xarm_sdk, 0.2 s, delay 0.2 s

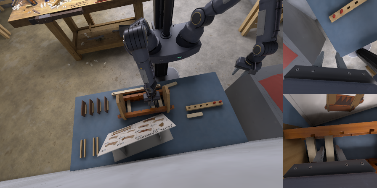R 456 -202 24, 17 0 -99, 0 -100 0, 38. L 421 358 191, 0 0 -100, -58 -82 0, 38. Base. Camera 794 -241 947, -43 -3 -90, 15 98 -10
right.set_servo_cartesian([455.9, -202.1, 24.1, -180.0, -9.8, -0.2])
right.set_gripper_position(292)
left.set_servo_cartesian([421.4, 358.5, 191.2, 179.8, 0.2, -35.2])
left.set_gripper_position(292)
base.move(0.0, 0.0, 0.0)

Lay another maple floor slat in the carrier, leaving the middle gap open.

right.set_servo_cartesian([448.8, -201.1, 56.2, -180.0, -9.8, 0.2])
left.set_servo_cartesian([421.4, 358.8, 191.2, 179.8, 0.1, -35.2])
